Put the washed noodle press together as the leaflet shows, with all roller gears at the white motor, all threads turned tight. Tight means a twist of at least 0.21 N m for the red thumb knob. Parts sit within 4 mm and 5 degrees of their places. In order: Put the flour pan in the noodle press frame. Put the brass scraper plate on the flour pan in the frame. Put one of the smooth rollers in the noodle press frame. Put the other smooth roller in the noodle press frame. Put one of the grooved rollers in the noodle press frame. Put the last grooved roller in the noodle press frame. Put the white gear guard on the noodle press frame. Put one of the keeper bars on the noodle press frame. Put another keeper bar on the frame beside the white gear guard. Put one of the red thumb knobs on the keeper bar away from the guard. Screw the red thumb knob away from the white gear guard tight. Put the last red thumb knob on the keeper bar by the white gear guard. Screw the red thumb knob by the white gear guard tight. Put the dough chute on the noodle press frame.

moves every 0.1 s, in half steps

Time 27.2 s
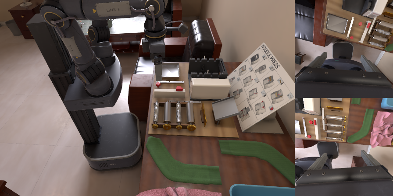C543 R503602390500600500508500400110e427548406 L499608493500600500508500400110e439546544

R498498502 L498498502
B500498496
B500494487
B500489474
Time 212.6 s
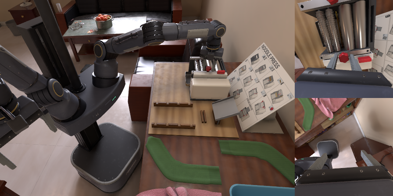C543 R422602313500600500448500415110e369548371 L578658463500600499593500464038e502591444

L498500500500396500500
L498498502500398500478
L498498502500418502500e503516494
L500498500500446500500
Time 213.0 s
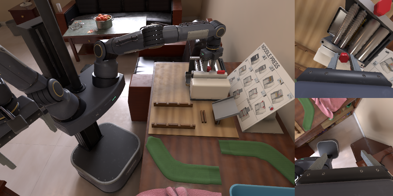C543 R422602313500600500448500415110e369548371 L578658463500600499590500543030e502594442

L498500500500472500500
L498500500500490500500
hold
hold
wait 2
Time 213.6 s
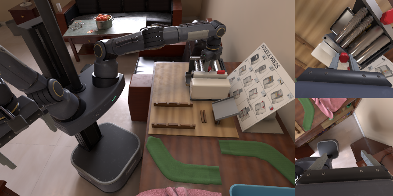C543 R422602313500600500448500415110e369548371 L578658463500600499584500555029e502594442

L498500500500520500500
L498500500500544500500
L498500500500574500500e501494506
L498500500500596498500
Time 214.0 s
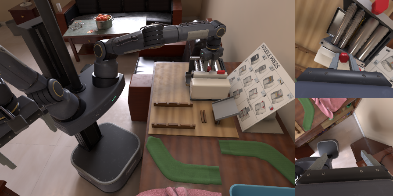C543 R422602313500600500448500415110e369548371 L578658463500600499594500534029e502593443

L498500500500606498500e499490506
L498500500500610498500
L498500500500608498500
L498500500498610498500e499488510
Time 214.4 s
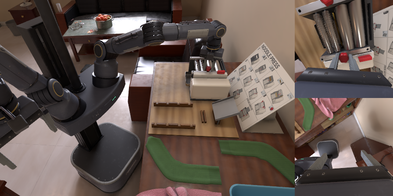C543 R422602313500600500448500415110e369548371 L578658463500600499590500457029e502590445

L498500500498608498500
L498500500498608498500
L500500500498612496500
L500500500498608496500e499488512
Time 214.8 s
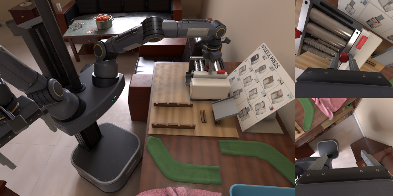C543 R422602313500600500448500415110e369548371 L578658463500600500520500402029e502587448

L500500500498608498500
L500500500498604498500
L498500500498588498500
L498500500498566498500e501494508
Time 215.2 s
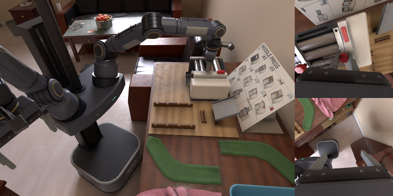C543 R422602313500600500448500415110e369548371 L578658463500600500448500415029e502584451

L498500500498558498500
L498500500498556500500
L498500500498554500500
L498500500498556498500
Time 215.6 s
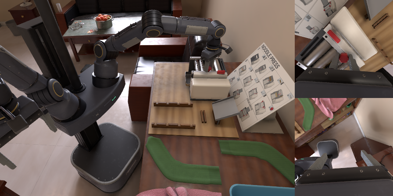C543 R422602313500600500448500415110e369548371 L578658463500600500417500444029e502583453

L498500500498556498500
L498500500498556500500e503498506
L498500500500556500500
L498500500500554500500
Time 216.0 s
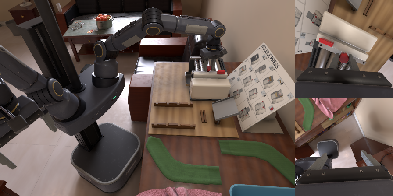C543 R422602313500600500448500415110e369548371 L578658463500600499402500482029e502581455

L498500500500540500500
L498498500500498500500
hold
hold
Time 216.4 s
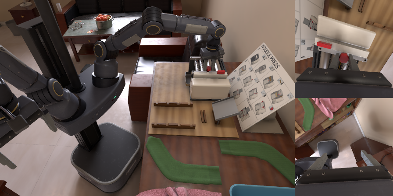C543 R422602313500600500448500415110e369548371 L578658463500600499400500492029e502581456

hold
hold
L498498502500506500500
L498498502500512500500
L498498500500510500500
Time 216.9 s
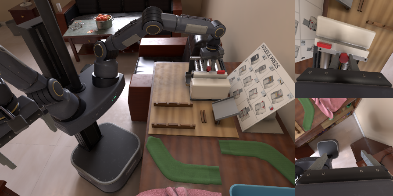C543 R422602313500600500448500415110e369548371 L578658463500600499400500495029e502581456

hold
hold
L498498500500502500515
hold
hold
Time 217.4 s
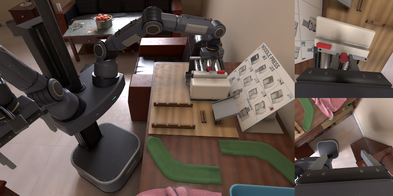C543 R422602313500600500448500415110e369548371 L578658463500600499400500496029e502581456

hold
hold
hold
L498486502
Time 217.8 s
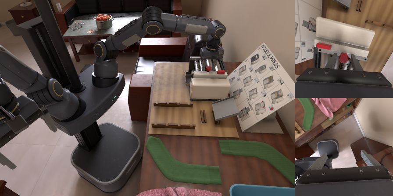C543 R422602313500600500448500415110e368548371 L578658463500600499400500497044e502581456

L498462500
L499448484496492498500
L499454462490474499500
L501472440486456497486
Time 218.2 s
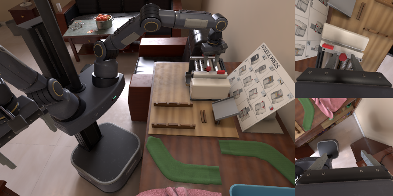C543 R422602313500600500448500415110e368548371 L578648457501600495401500484044e500578457

L503490423482442496500e485498471
L503504417477434492500e479494462
L503516423477432488500
L506526429479430486500
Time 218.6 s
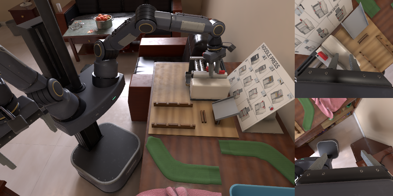C543 R422602313500600500448500415110e369548371 L579650440514597482421500439030e495576449

L506534437482430483500
L507542441484430481500e460508435
L507546445486430479500
L508550449490434479500
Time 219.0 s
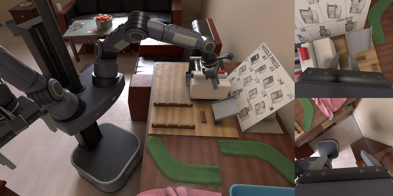C543 R422602313500600500448500415110e369548371 L581660427537592485463500407030e487578436

L510554453494440478500
L511550463497454484500
L515540483497476492500
L514528495
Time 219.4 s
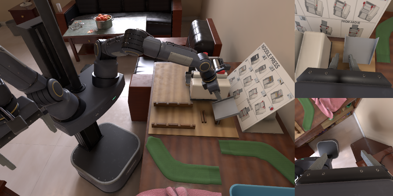C543 R422602313500600500448500415110e369548371 L583669420548588495490500401030e482588423

hold
hold
L498498502
hold
hold
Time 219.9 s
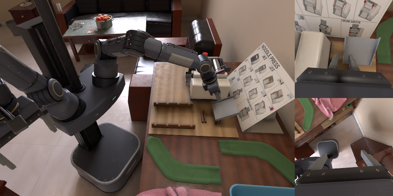C543 R422602313500600500448500415110e368548371 L584671420548587495490500401030e483590423

hold
L500498504
hold
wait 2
L504512502
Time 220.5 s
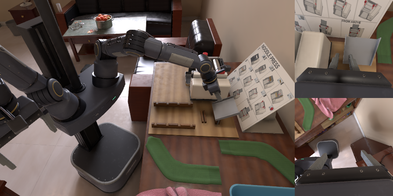C543 R422602313500600500448500415110e368548371 L584671420548587495490500401030e484590423

L510524499
L514528499e513532493
L512524499e511530493
L506514501e508516499
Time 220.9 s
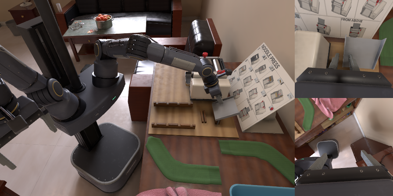C543 R422602313500600500448500415110e368548371 L587677420548587495490500400030e486595422

Le504506502
hold
L500498502500500500470
L500498502
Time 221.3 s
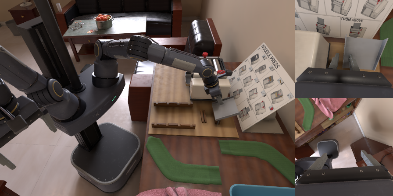C543 R421602313500600500448500415110e368548371 L587677420548588495490500401030e487596423

hold
hold
hold
hold
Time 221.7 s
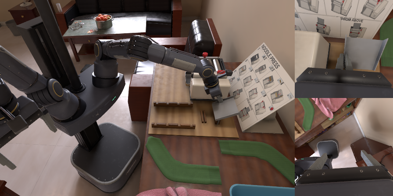C543 R422602313500600500448500415110e368548371 L587677420548588495490500401003e487596423

L498496502
L500482502
L500464502
L500454502500500498500
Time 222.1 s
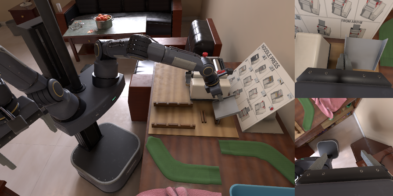C543 R422602313500600500448500415110e368548371 L587674420548588495490500401002e486594423

L500458502
L500474502
L500488500
hold
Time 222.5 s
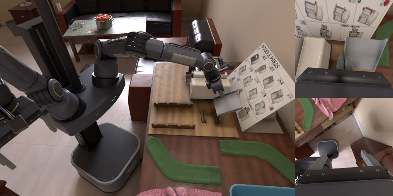C543 R422602313500600500448500415110e368548371 L588668420549587495490500401002e485592423

L498498502
L498494504
L503472514
L506444528
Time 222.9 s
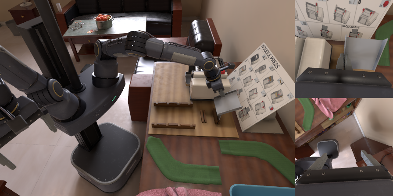C543 R422602313500600500448500415110e368548371 L588666421549587495490500401002e485590424

L512414543
L515396555498500498500e505456536
L518390563e506458540
L520390565e510462545
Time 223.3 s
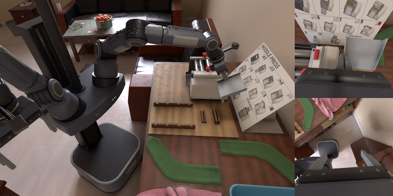C543 R422602313500600500448500415110e368548371 L591646431549587495490500401002e485581432

L523400574
L528416586498500498500
L533442603
L534468613498500496500
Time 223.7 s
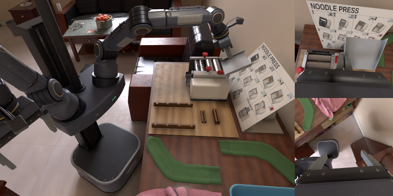C543 R421602313500600500448500415110e369548371 L597628450550587494490499401002e491575445

L534492615e542506561
L537506619e548518562
L536520617e550526566
L534530611500500498500
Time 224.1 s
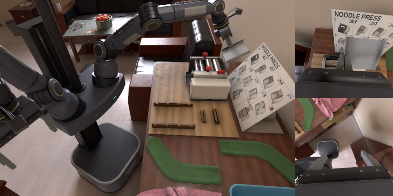C543 R422602313500600500448500415110e369548371 L606629476550586494490499401002e500578459

L529540596
L523548580
L512550547498502498500
L504548520
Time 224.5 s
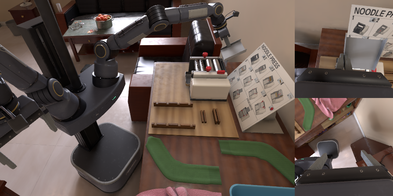C543 R422602313500600500448500415110e368548371 L611638492551586494489499401002e508584470

L499532506500500498500
L498512500
hold
hold
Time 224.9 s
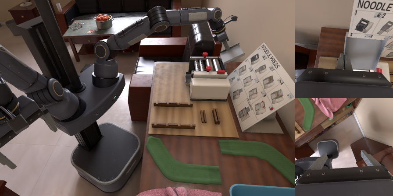C543 R422602313500600500448500415110e368548371 L612644493552585494489499401002e508585470

hold
hold
hold
L496496498
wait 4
L498498500
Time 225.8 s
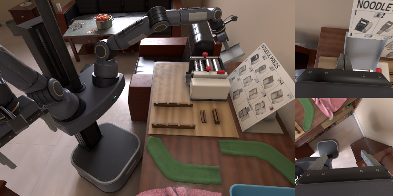C543 R422602313500600500448500415110e368548371 L611644493552585494489499401002e508585469

L500500500498500500500
L500504500
L498508500
L498508500
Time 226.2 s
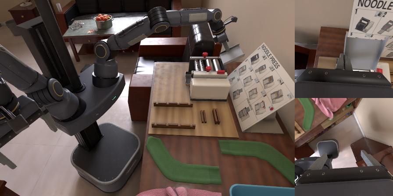C543 R422602313500600500448500415110e369548371 L612646493551586493489499401002e509586470

L498508500
L496508500
L496508500
L498508500e503508494
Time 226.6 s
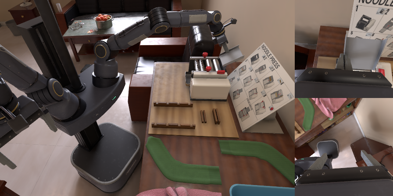C543 R422602313500600500448500415110e369548371 L612649493551586493489499401002e509586469

L498508500
L498508500
L498508500
L498508500
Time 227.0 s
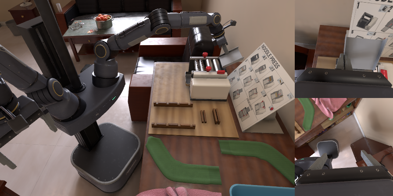C543 R422602313500600500448500415110e368548371 L612651493551585493489499401002e509587469

L496508500
L496508500
L498508500
hold
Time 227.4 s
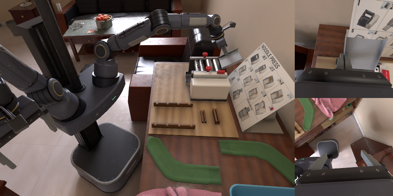C543 R422602313500600500448500415110e368548371 L612653493551585493489499401002e510588468

L498498500
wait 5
L498498500500500500513
hold
hold
hold
hold
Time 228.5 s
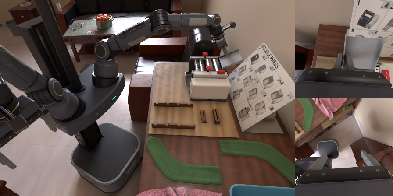C543 R422602313500600500448500415110e369548371 L612653493551586493489499401013e510588468

hold
L496496502
L486478503
L472454504
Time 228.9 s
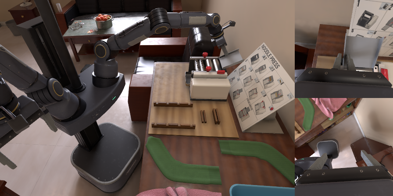C543 R422602313500600500448500415110e368548371 L610650493551586493489499401015e509586468

L458432506
L452424506500500500540
L448418507500500500540
L448418507500500500540e455448494
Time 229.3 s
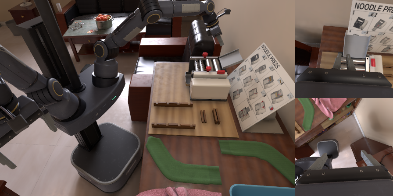C543 R422602313500600500448500415110e368548371 L600633494552585493489499401015e500573467

L458434506500500500540
L470454505500500500540
L486478503500500502535
L494490503
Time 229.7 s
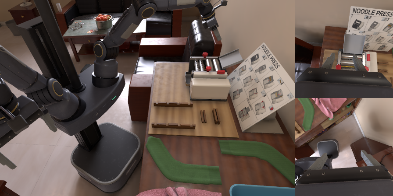C543 R422602313500600500448500415110e369548371 L595625495552585493489499401065e493567467

L498498502500500500500
hold
hold
hold
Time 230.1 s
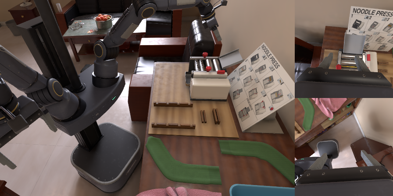C543 R422602313500600500448500415110e369548371 L595625495552585493489499401070e493567467

hold
hold
hold
hold
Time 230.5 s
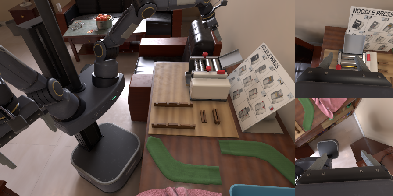C543 R422602313500600500448500415110e369548371 L595625495552585493489499401070e493567467

hold
L498498500
done
